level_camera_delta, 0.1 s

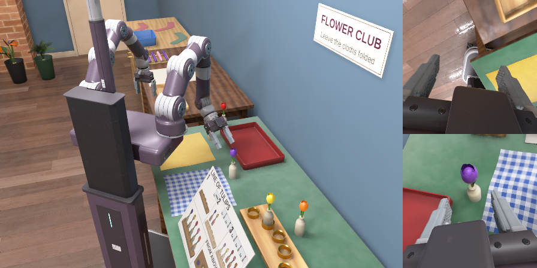R 84 917 1366, 45 68 -59, -80 0 -60, 66. L -337 860 1819, 0 100 0, 92 0 -39, 94. Base. Camera 1074, -2 53 85, 100 3 0

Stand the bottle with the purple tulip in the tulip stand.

R492546506501500501500 L500500500 B500500500
